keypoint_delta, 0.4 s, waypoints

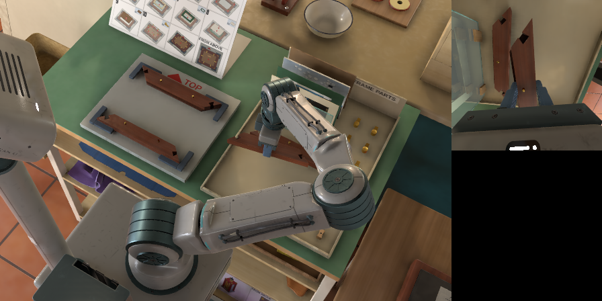R 167 1234 772, 0 100 0, -32 0 -95, 35. Base. Camera 1319, 3 85 52, 100 -4 0

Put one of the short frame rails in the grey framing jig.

R409490536469500493533500510
